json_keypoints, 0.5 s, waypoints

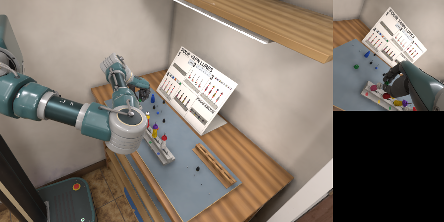R 503 -19 169, 4 -7 -100, 99 13 3, 6, tips 15 35 125, 25 55 126, 6 59 125, -10 41 62, -22 40 56. Camera 239 -706 750, 39 65 -66, 89 -44 10
{"arm": {"points": [498.1, -10.3, 289.0, 490.0, -20.9, 169.0, 516.2, -17.3, 169.9], "thumb": [14.9, 35.2, 124.8], "index": [24.6, 54.5, 125.9], "middle": [6.3, 58.7, 125.2], "ring": [-10.2, 40.6, 61.9], "little": [-21.7, 40.4, 55.8]}}

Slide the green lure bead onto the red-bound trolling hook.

{"arm": {"points": [497.9, -11.0, 277.2, 493.0, -21.0, 157.3, 512.8, -18.4, 157.9], "thumb": [15.8, 40.4, 123.3], "index": [23.0, 51.4, 124.8], "middle": [6.2, 57.5, 124.8], "ring": [-10.3, 40.7, 62.0], "little": [-21.3, 40.4, 55.8]}}
